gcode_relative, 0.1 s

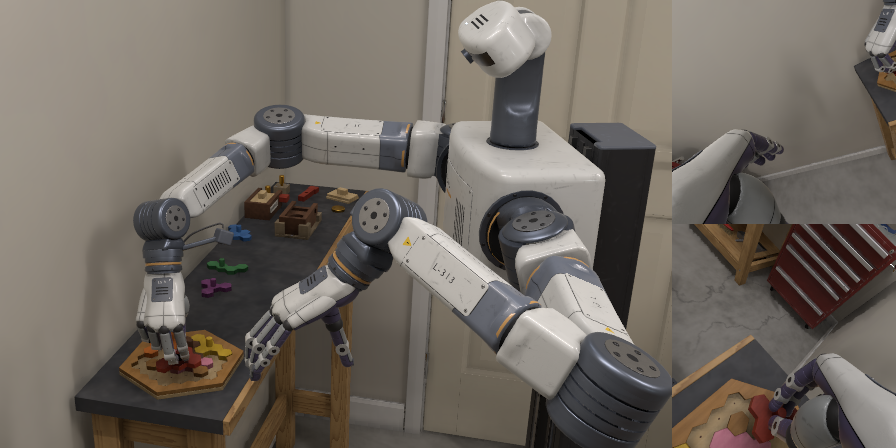R 581 -17 926, -8 -19 -98, 7 98 -20, 3, tips 16 37 124, 24 53 125, 7 57 125, -10 42 60, -21 41 54. L 401 300 1090, 0 0 -100, -100 0 0, 96, tips 15 12 123, 21 -106 124, 4 -106 125, -13 -107 122, -28 -104 102. Base. Camera 472 1265 1672, -11 -92 -38, -99 11 2

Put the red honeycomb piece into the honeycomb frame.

T1 G91 G1 X-0.3 Y-0.2 Z-4.4 A0.0 B0.0 C0.0 S0.0
